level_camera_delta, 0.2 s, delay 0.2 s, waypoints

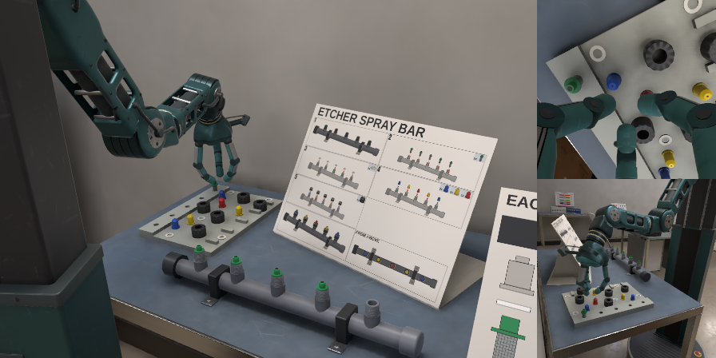R -150 472 1238, 4 100 4, 3 4 -100, 24, tips 0 -20 153, 18 10 152, -18 10 153. Base. Camera 556, -2 37 93, 100 6 0

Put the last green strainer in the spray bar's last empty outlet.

R478511556502497500501t500500500i499500500m500500500 B500500500
